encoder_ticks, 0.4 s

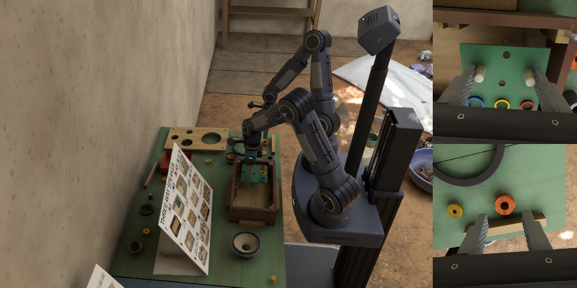R joints 30 12 -3 128 -31 32 -1, 288 -371 71, 1 0 -100, -12 -99 0, 43. L joints -46 47 -4 102 -16 46 54, 360 -70 99, 0 0 -100, -3 -100 0, 73. Torso joints 530. Base. Camera 386 1191 1209, 7 -79 -61, -100 -10 1
2393,2185,2014,3509,1693,2409,2038,43,1525,2578,1998,3214,1863,2570,2657,73,530,0,0,2048

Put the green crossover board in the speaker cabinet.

2393,2184,2014,3510,1693,2408,2039,43,1532,2631,1989,3226,1854,2504,2664,63,530,0,0,2048
